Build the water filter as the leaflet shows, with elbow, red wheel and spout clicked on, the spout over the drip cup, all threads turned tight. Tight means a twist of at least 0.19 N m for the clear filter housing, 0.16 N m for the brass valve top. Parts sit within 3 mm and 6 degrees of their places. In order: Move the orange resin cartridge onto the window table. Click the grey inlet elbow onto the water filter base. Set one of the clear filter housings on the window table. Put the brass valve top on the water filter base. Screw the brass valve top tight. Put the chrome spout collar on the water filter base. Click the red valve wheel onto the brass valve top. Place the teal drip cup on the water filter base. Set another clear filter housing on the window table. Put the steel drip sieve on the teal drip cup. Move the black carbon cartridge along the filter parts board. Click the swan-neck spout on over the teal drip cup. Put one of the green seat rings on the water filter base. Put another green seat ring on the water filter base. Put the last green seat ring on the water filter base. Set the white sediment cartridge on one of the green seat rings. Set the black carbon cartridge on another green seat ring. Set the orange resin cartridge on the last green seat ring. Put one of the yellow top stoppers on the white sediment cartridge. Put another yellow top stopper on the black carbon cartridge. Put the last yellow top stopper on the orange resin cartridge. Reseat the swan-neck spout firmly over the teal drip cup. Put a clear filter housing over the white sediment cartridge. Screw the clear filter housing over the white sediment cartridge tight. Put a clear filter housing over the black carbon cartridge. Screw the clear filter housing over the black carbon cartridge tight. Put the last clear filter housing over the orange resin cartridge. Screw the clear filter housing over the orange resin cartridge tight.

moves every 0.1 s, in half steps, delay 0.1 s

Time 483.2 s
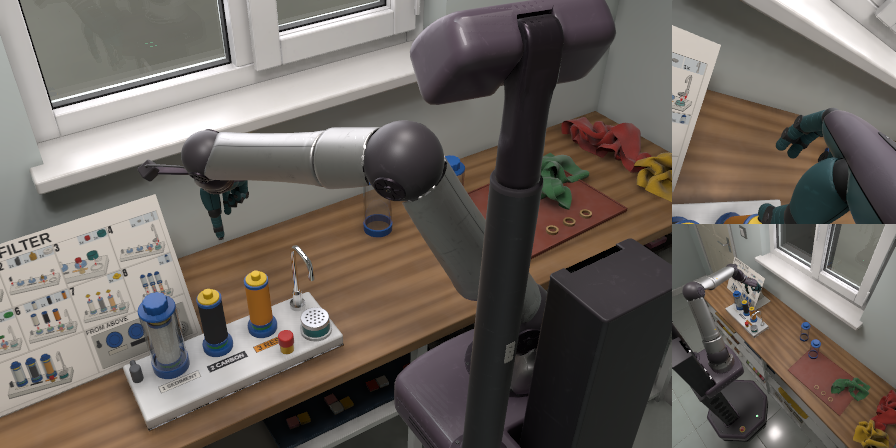C538 R443696514500600499492500600056t514511624i524582625m506582625r490540566l478539559e519619438

R594490594500476500500
R597492595501476502500
R597494595500474500500
R597496595501474502500
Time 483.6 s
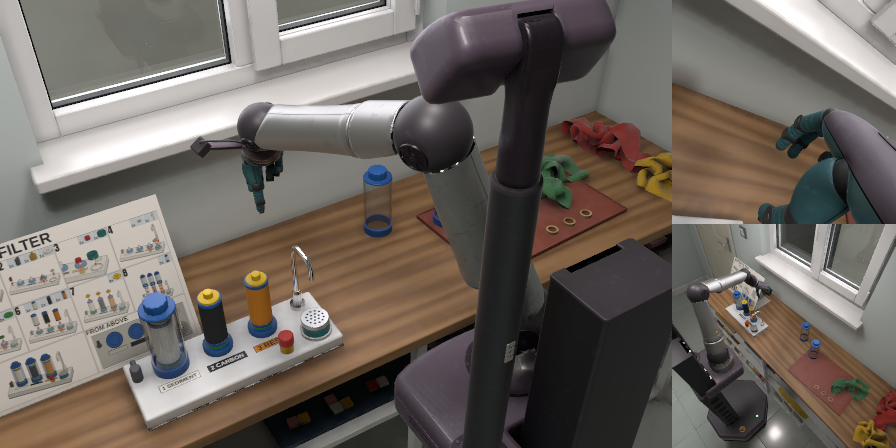C538 R457695529500600499479501598056t514511624i524582625m506582625r490540566l478539559e526616443

R595500596502476499500
R595502596503476501500
R595502596500476500500
R595504596501474502500
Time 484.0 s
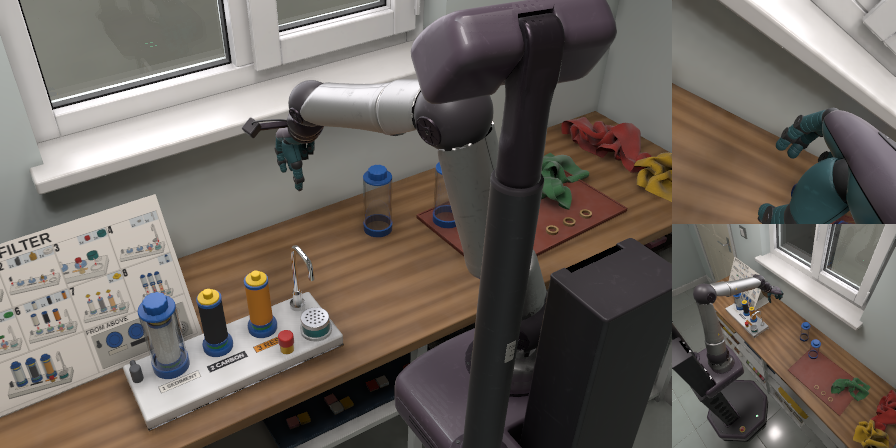C538 R475695547500600499463501593056t514511624i524582625m506582625r490540566l478539559e534613454

R595506596501474502500
R597510595501476502500
R597510595500476500500
R596512593500476500500
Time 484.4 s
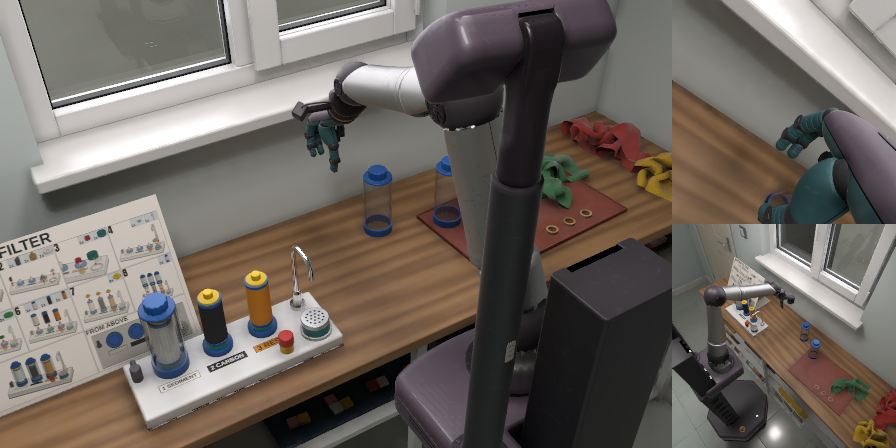C538 R490697564500600499450501587056t514511624i524582625m506582625r490540566l478539559e539614466

R594514594502474499500
R593518592503474501500
R588522588501476502500
R577528576501480502500e525534578
